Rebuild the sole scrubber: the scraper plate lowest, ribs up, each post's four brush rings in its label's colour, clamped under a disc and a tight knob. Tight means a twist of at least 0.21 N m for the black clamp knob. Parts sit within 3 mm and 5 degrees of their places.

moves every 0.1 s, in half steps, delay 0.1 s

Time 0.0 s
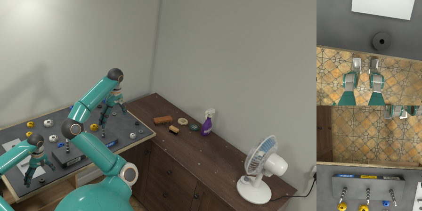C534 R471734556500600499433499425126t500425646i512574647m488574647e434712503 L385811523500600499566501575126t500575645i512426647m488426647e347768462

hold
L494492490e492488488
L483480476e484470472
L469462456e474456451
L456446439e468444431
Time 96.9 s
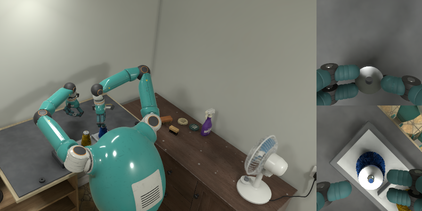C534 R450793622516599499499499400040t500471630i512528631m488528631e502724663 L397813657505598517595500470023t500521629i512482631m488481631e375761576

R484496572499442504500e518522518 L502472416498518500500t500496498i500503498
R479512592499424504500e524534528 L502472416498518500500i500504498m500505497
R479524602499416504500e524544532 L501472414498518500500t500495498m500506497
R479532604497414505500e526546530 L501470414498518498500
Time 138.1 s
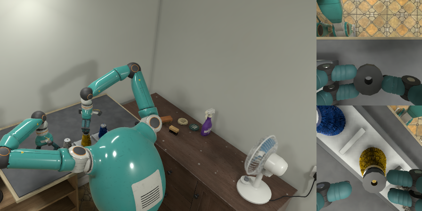C534 R433789605500600500509500400042t500470629i512530630m488529630e493715651 L390802552519595475420500440023t500521629i512479630m488482630e360747497

R576502572500416498500 L531450573500520500500
R581510578500412498500 L532462577500520498500t500497499i500505498
R581512578500410500500 L531470581500522500500
R581520580500410498500 L532484579500522500500
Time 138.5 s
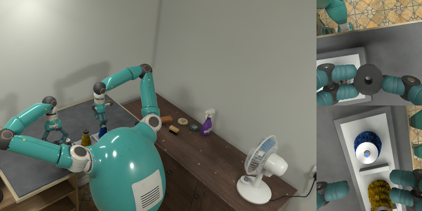C534 R447789619500600500559500419043t500469629i512530630m488530631e507722662 L396792567515595473413500451023t500521629i512479630m488482630e358743514

R581528580500410498500e608552532 L530496574500520500500
R579538577500408498500e615550520 L523504561500518500500
R579546575500408500500 L519508545502514500500
R579552575500412498500 L509508525
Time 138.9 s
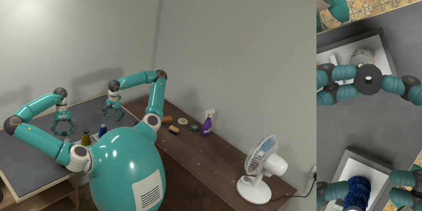C534 R467797639500600500599500484043t500469629i512530630m488530631e538738670 L402791584510595470406500467023t500521629i512479630m488482630e360742538

R578548575502414500500 L502502509
R576548572500414500500
R575548570500416498500
R572548571502416498500
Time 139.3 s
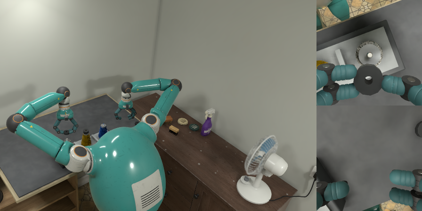C534 R485808655500600499588501547043t500469629i512530630m488530631e561748665 L403792586510595471405500468023t500521629i512479630m488482630e360742539

R572548571502416500500
R564544563502426500500
R550540550502442500500
R532530532500462498500
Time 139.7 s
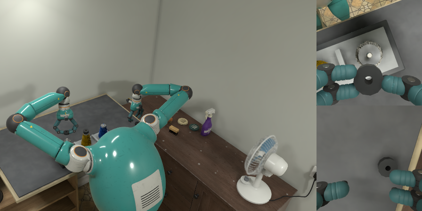C534 R498817669500600500553501585043t500469629i512530630m488530631e571750657 L403792586510595471405500468023t500521629i512479630m488482630e360742539

R513514513500484498500
hold
hold
hold
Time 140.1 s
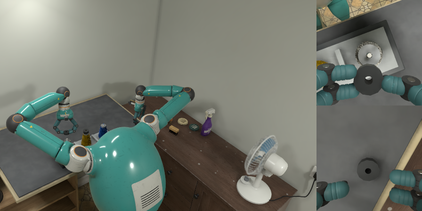C534 R502821673500600500538500593043t500469629i512530630m488530631e574751656 L403792586510595471405500468023t500521629i512479630m488482630e360742539

hold
hold
R498498500
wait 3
R498520500 L504502482
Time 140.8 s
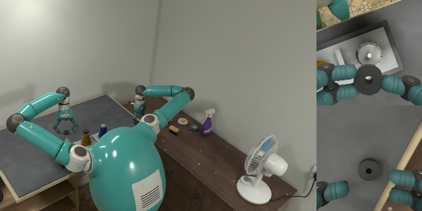C534 R502821673500600500538500592043t500469629i512530630m488530631e573751656 L403792586510595471405500468023t500521629i512479630m488482630e360742539

R496538499 L509506469502500500500
R496542499 L509510471504500501500i500504499m500501499
R496536499t500505500i500496500m500496500 L506510481504500501500
R498524500t500513500i500488500m500488500 L502508490
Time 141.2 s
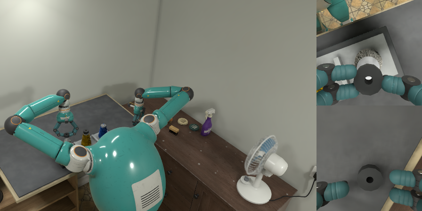C534 R501828673501600500538500592043t500469629i512530630m488530631e571751658 L405793581509596473405500468023t500521629i512479630m488482630e359742534

R500514500m500488500 L500508498
Rt500509500i500489500m500489500 L500512500
Rt500497499i500501500m500500499 L500514500
Rt500498498i500501499m500500498
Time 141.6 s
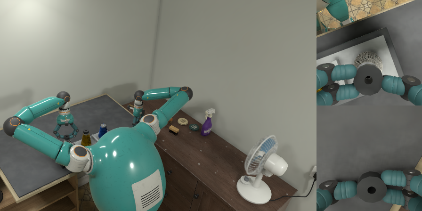C534 R501830673500600500538500592024t500479630i512520631m488520632e571751658 L405796580509596473405500468023t500521629i512479631m488482630e359743534

Rt500501497i500500498m500499497 L500502500
hold
Rt500505499i500496499m500496499
Rt500504500m500496500
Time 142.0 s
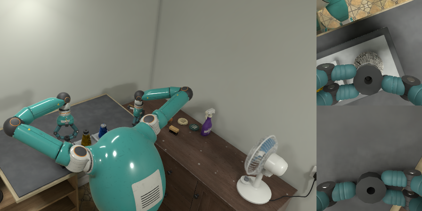C534 R501831673500600500538500592025t500478628i512521630m488521629e571752658 L405796580509596473405500468023t500521629i512478631m488482630e359743534

hold
Ri500496499
Rt500504499m500496499
R500496500
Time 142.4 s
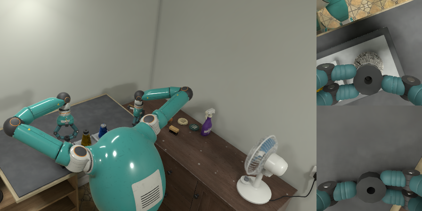C534 R501831673500600500538500592024t500479629i512520630m488520630e571752658 L405796580509596473405500468023t500521629i512478631m488482630e359743534

R500470500
R497444497500496500500t500503499i500497499m500497499
R486432489500484500500
R471434475500466500500
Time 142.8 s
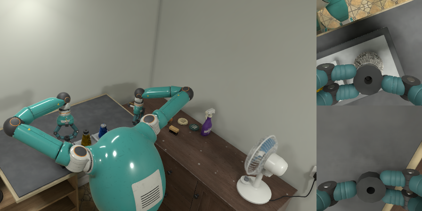C534 R501822672500600500536500593024t500479629i512519630m488520630e572750657 L405796580509596473405500468023t500521629i512478631m488482630e359743534

R449442454500440500500
R430450437500420500500t500504498m500496499
R421454431498410500500t500503499m500497499e422478546
R421456431498408500500m500496499e411468541
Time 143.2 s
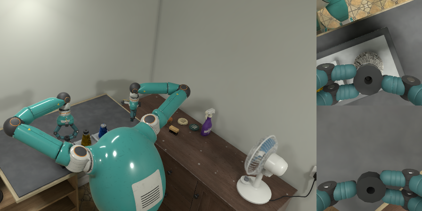C534 R488810661500600500487500599024t500479629i512520630m488520631e560748665 L405796580509596473405500468023t500521629i512478631m488482630e359743534

R421454431500408500500t500504498i500496498
R422456429500408500500
R422454429498410500500t500505498m500495499 Li500506498
R424454430498410500500e393468513 Lt500498499i500505498
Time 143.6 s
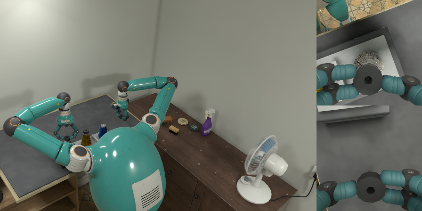C534 R473801648500600501431500572024t500479629i512519630m488520631e543742671 L405796580509596473405500468023t500521629i512478631m488482630e359743534

R422458429500408500500e387466501
R425464432500412500500
R437482445498426500500
R454498459498446502500
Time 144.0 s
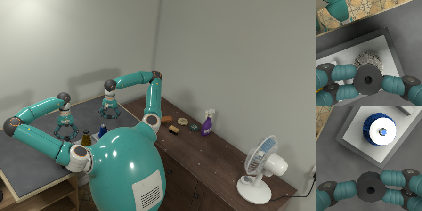C534 R456792632501600501401500512023t500479629i512519630m488520631e518736672 L405796580509596473405500468023t500521629i512478631m488482630e359743534

R476504478500472502500 Lt500497499i500506498
Lt500496499m500502499
R500500500500498500500 Lt500497499
Li500505498m500501499
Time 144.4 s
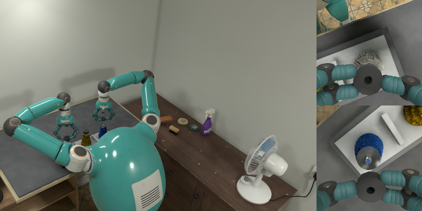C534 R450791626500600500401500486023t500479629i512519630m488520631e509737671 L405796580509596473405500468023t500521629i512479631m488482630e359743534

Lt500498499
R500502498
R503504486
R506506475502500500500e492486492
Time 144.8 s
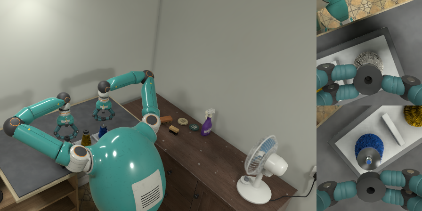C534 R450792626500600500401500486023t500479629i512519630m488520631e509737671 L405796580509596473405500468023t500521629i512479631m488482630e359743534

R505508477504500501500e488488491
R503512484e487498495
R502510492
R500508498500500500500 Lt500496498i500506497m500502499
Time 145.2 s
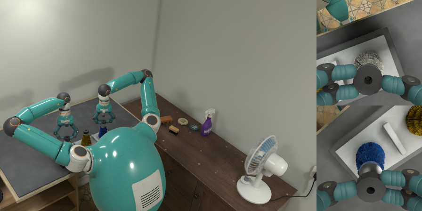C534 R451794622500600502401500486023t500479629i512519630m488520631e506735670 L405796580509596473405500468023t500521629i512478631m488482630e359743534

R500512500
R500514500 Lt500498499i500505498m500501500
R500510500
Rt500504499i500496499m500495498 Lt500497499
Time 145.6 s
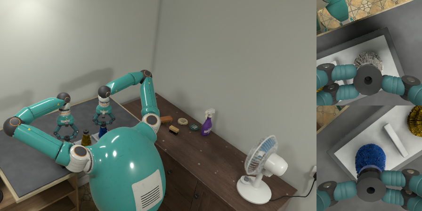C534 R451796621500600502401500486023t500479629i512519630m488520631e505736671 L405796580509596473405500468023t500521629i512479631m488482630e359743534

Rm500495498 Li500506498m500502499
Lt500496499
R500502502500508500500t500505498i500495498m500494497 Lt500497499i500505498
R500502500500548500500t500507498i500494498m500493497 Lt500499500i500502500m500501500
R500502500500592500500t500507497e503478488 Lt500501500i500499500m500499500
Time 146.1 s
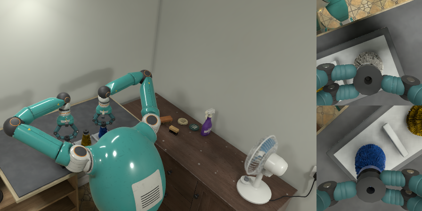C534 R451796621500600502400500493023t500479629i512519630m488519631e505736670 L405796580509596473405500468023t500521629i512478631m488482630e359743534

R500502500500610500500 Lt500503500i500498500m500497500
R502500500500614500500e507476487 Lt500504500i500497500m500496500
R500500500500616500500 Lt500504500i500496500m500495500
R500502500500614500500e507474485 L500498500502500502500t500503500
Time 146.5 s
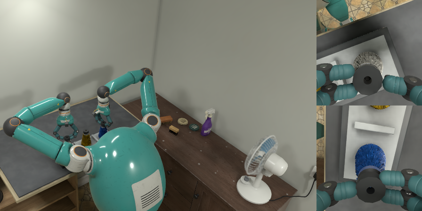C534 R451796621502600501435501576023t500479629i512519630m488519631e506730667 L405796580509596473405500468030t500524629i512475631m488479630e359743534

R500502500500614500500 L500500500509492506500i500499499m500496500
R500500500500614500500e511474486 L502502498519486508500
R500500500500614500500 L502502498523482509500t500501500
R500502500502614500500e511476486 L502500498523482509500t500494500i500504500m500504501
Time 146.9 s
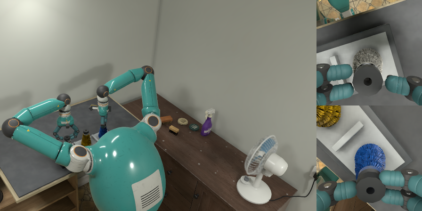C534 R451796621503600499505501600023t500479629i512518630m488519631e508726665 L405796580506598482408499462034t500526629i512474630m488475630e359742531

R500502500502614502500 L502500498523482509500i500510500m500507501
R500500500500614502500e513474480 L500500498523484507500t500495500m500504500
R500500502500614500500 L500502498514490503500t500502500i500505500m500505500
R500502502500614500500 L500502498504496501500t500501499i500501499m500501499
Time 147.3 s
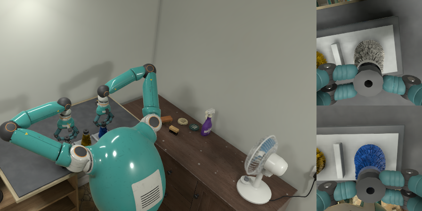C534 R450796621501600497586501552023t500479629i512518630m488519631e511719660 L405797580501600500414501450025t500522630i512480631m488480631e359740522

R500502502500614500500e509472477 Lt500498498i500503498m500503499
R500500502500612500500 Lt500494497i500505497m500505498
R500500502502610500500 Lt500494497i500506497m500505498
R500502502502610500500e503484484 Lt500493498i500508498m500506498
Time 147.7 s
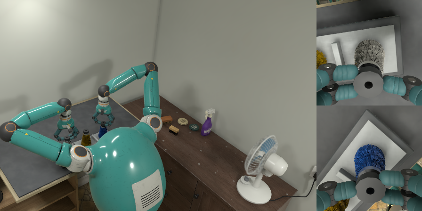C534 R450796621499600498595500469023t500479629i512518630m488519631e513713656 L405797580501600500414500449023t500521628i512480630m488482630e359740522

R500502502500610500500e503496497 Lm500506498
R500500502500608500500e502498498
R500500502500608500500e502500500 Li500507497
R500502502500608500500i500494497e500502502
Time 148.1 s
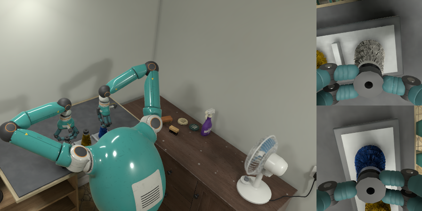C534 R450796621498600499551500414023t500479629i512518630m488519631e513713655 L405797580501600500414500449022t500521629i512481631m488483630e359740522

R500502502500608502500e499504504
R500500502502608500500t500506498e498500502
R502502502500610500500t500503499i500497499m500497499
R502502502500612500500t500499500i500500501m500499500
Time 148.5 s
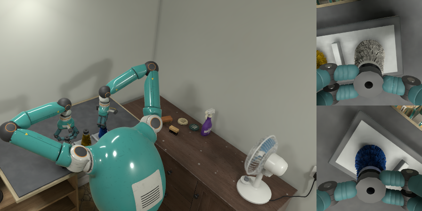C534 R450797621498600501462500408023t500479629i512519630m488520631e513712654 L405797580501600500414500449022t500521629i512481630m488482630e359740522

R502500502500584500500t500498500i500501500m500501500
R499502504500538500500t500497500i500503500m500503500
R500502502t500496500i500504499m500504499
Rt500496500i500505500m500505500
